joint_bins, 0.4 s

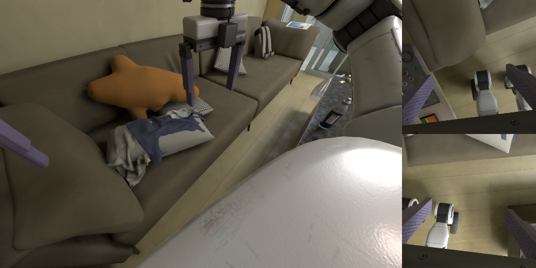R joints 118 56 -89 106 -68 108 -126, 401 -267 170, 0 0 -100, 0 -100 0, 128. L joints 117 43 -88 105 -65 104 -115, 403 183 171, -1 0 -100, 0 -100 0, 128. Torso joints 195. Base. Head -35 48. Camera 136 -45 382, 55 -38 -75, -57 -82 0

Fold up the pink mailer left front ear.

127 127 128 127 128 128 127 255 127 128 128 127 128 128 127 255 128 133 128 131 128 128
